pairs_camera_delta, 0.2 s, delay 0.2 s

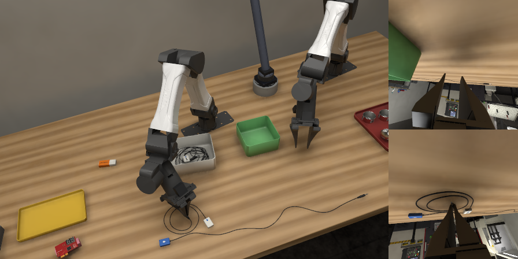R -28 251 1032, 48 85 21, 75 -52 40, 5. L 354 50 1129, -4 100 9, 98 6 -21, 34. Camera 1738, -11 -70 -71

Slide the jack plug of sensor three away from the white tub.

R: position x=+13 y=-27 z=-21 rotation rx=+1.5 ry=+1.4 rz=+0.5 grip=-5 | L: position x=+0 y=-1 z=-1 rotation rx=-0.5 ry=+0.1 rz=+0.6
